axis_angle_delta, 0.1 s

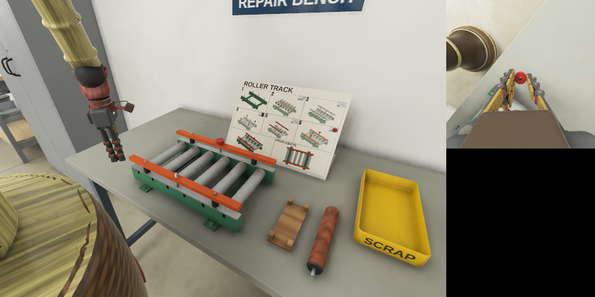R 326 464 92, 1 1 -100, 52 86 1, 28. Camera 174 -271 498, 56 64 -52, 74 -67 -3

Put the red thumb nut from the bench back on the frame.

position: 0.3 -1.2 4.4; rotation: -0.32 0.21 0.93 1.6; gripper: 2.3
